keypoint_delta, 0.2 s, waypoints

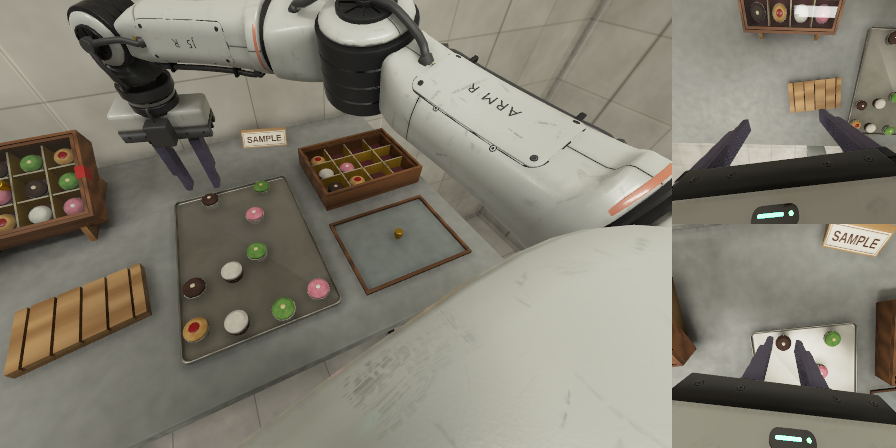R -263 346 411, -2 99 14, 99 0 15, 40. L -469 208 109, 0 100 0, 83 0 55, 128. Head -33 49. Camera 410, 0 76 65, 100 0 0

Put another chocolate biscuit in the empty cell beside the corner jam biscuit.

R500508500500500500500500500 L500500500500500499500500500
